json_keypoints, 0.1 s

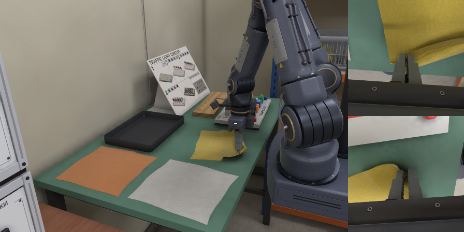R 333 -172 37, 0 0 -100, -100 0 0, 7. L 286 11 47, 0 0 -100, 1 -100 0, 3. Base. Camera 35 970 550, 43 -83 -37, -89 -45 -4
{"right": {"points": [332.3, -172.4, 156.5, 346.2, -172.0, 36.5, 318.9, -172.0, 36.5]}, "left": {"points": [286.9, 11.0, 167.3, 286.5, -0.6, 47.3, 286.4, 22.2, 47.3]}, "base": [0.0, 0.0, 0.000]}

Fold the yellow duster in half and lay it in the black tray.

{"right": {"points": [327.8, -172.6, 151.9, 340.6, -172.1, 31.9, 315.4, -172.1, 31.9]}, "left": {"points": [280.4, 11.2, 162.0, 280.1, -1.5, 42.1, 279.9, 23.3, 42.0]}, "base": [0.0, 0.1, 0.000]}
